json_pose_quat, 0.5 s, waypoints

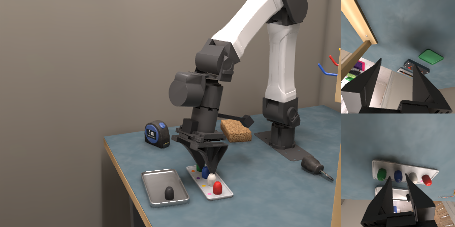R 324 -198 30, 23 9 -97, -36 93 0, 34. L 242 378 127, 38 -2 -92, -26 96 -13, 75. Camera 706 667 501, -30 -89 -34, -94 33 -2
{"right": {"position": [0.324, -0.198, 0.030], "rotation": [0.124, -0.181, 0.976, 0.021], "gripper": 0.034}, "left": {"position": [0.242, 0.378, 0.127], "rotation": [0.192, -0.139, 0.971, -0.038], "gripper": 0.075}}

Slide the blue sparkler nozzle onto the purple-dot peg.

{"right": {"position": [0.324, -0.198, 0.085], "rotation": [0.133, -0.180, 0.974, 0.022]}}
